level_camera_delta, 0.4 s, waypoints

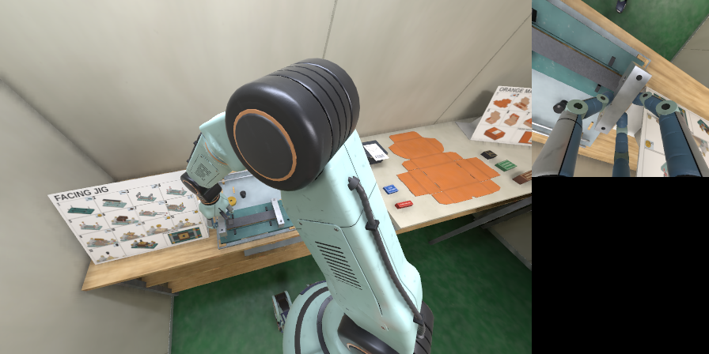R -171 617 284, -1 100 1, -97 -1 -25, 30, tips 0 -20 150, 18 15 149, -20 15 149. Base. Camera 734, 0 79 61, 100 0 0

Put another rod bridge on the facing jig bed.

R501504500500500500485t500515494i497491498m503491498 B500500500
